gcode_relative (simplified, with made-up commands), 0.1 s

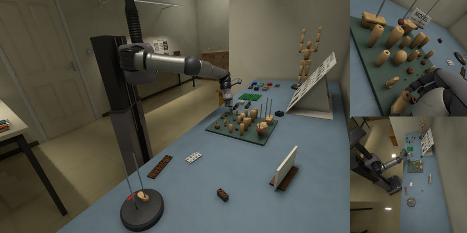R 542 4 764, 14 -1 -99, -7 -100 0, 25, tips 13 14 105, 13 66 105, 6 38 53, -9 35 48. Base. Camera 432 -922 1143, -22 89 -40, 98 19 -12

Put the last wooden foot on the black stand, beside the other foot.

G91 G1 X-0.8 Y-1.5 Z2.2 A0.0 B0.0 C0.0 S9.9
